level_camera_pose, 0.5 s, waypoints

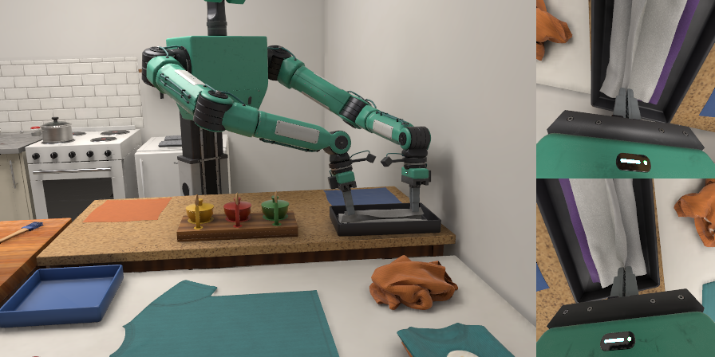R 234 447 1330, 19 97 -15, 3 -15 -99, 2. L 428 445 1339, 0 99 -15, -2 15 99, 2. Base. Camera 503, -1 25 97, 100 3 0
R558612583519597485503485401002 L607611585500599485498515599002 B500500500

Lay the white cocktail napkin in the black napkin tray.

R559611581519597482500482402000 L607611582499598482499518598000
